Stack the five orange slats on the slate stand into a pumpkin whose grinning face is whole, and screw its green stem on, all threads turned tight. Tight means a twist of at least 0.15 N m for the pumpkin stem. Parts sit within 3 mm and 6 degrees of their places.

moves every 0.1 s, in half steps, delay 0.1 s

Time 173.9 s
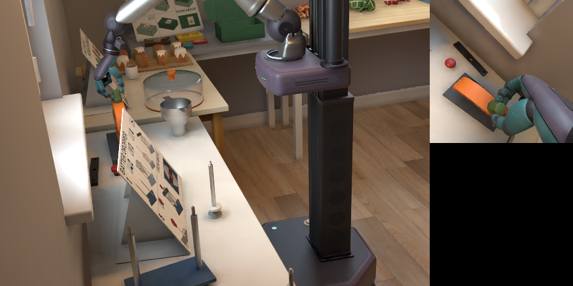C525 R401671738532594512411534468023t515527624i523565625m506567626r490540563l479540557e483566740

R504502503500524500500t501510498r500500497l500500498
R504504505499550498500t501511497i499495498m499492497l500500498
R503504507497582499500t501512497i499495498r500501498l500500498
R503504507499612498500t501513496i499494498m499491497r500501498l500501498
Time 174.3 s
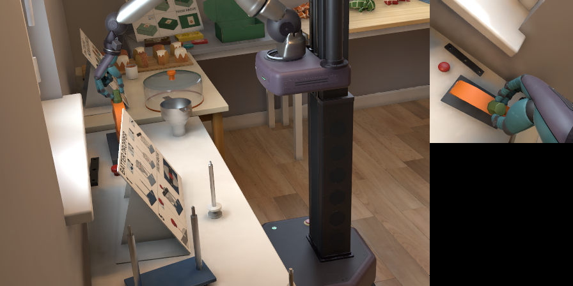C525 R401672738533594506407534485023t515527624i523564625m506566625r490540561l479540555e483566737

R506504508500630500500t501514496
R508504507500638500500t501516496m500491497r500501498
R510502507500642500500t501517495i500494498l500501499
R510502507499644498500t501518495i499493498m500490496
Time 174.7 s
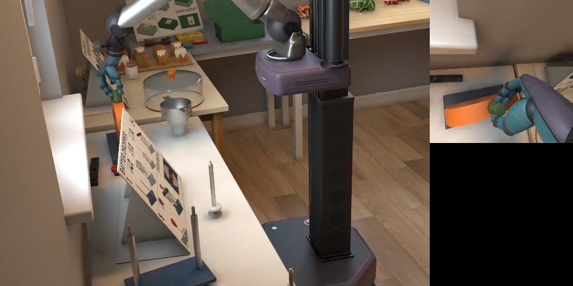C525 R401672738527594480423534554022t515528624i523564625m506566625r490541559l478541553e485568722

R511502504499644498500t501519494m500489496r499501498l500501498
R512502501499644498500
R511502499499644498500
R510502498499644498500
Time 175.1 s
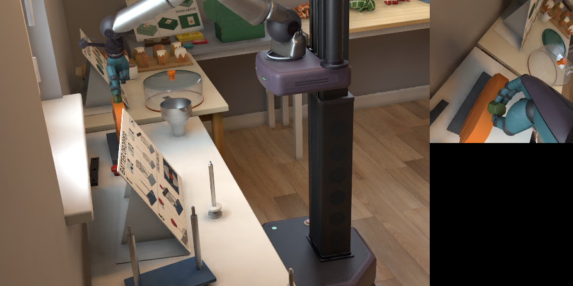C525 R401672739502594466492534594022t515528624i523563625m506566625r490542557l478542552e484576708

R509502496500642500500e469560486
R508502494498640501500e468556497
R508502494498636501500t503520494i499493498m500488496r500501499
R506502493497620499500
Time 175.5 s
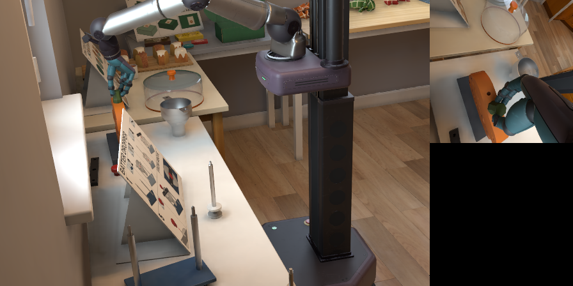C525 R402672739475594477566534567022t514528624i523563625m506567625r489542556l478542551e479586704

R504502494497592499500
R503502496498560501500t502511497i499496499m499493498
Rt500501500i499500500m500499500
R502502499496512502500t500498500i500502500m500502500r500499500
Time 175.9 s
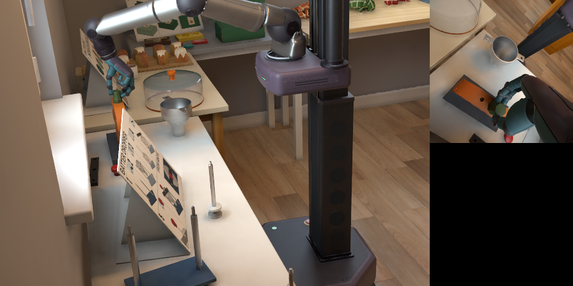C525 R402672738467594493591533526022t514527624i523563625m506566625r490543556l478542551e476591707

Rt500497500i500504500m500504500
R500502500498502501500
Ri500501500m500501500
R501498502500494500500t501493500i500508500m500506500r500499502l500499502
